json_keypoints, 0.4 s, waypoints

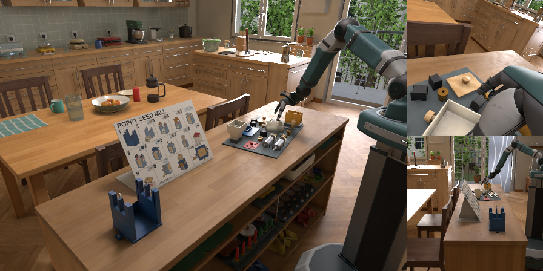R 69 -641 902, 35 -21 -91, -50 -86 1, 67, tips 15 -9 124, 15 102 125, 7 44 74. Base. Camera 1098 579 1474, -38 -83 -42, -91 42 1
{"arm": {"points": [27.6, -615.6, 1011.3, 91.2, -603.1, 901.4, 47.5, -678.2, 901.9], "thumb": [14.9, -8.8, 124.1], "index": [14.9, 102.2, 124.6], "middle": [6.6, 43.9, 74.0]}, "base": [0.0, 0.0, 0.000]}

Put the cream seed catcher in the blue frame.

{"arm": {"points": [32.6, -620.6, 963.9, 96.0, -607.7, 854.0, 53.2, -682.6, 854.4], "thumb": [14.9, -8.8, 124.3], "index": [14.8, 102.5, 125.4], "middle": [6.5, 43.5, 73.3]}, "base": [0.2, 0.0, 0.000]}
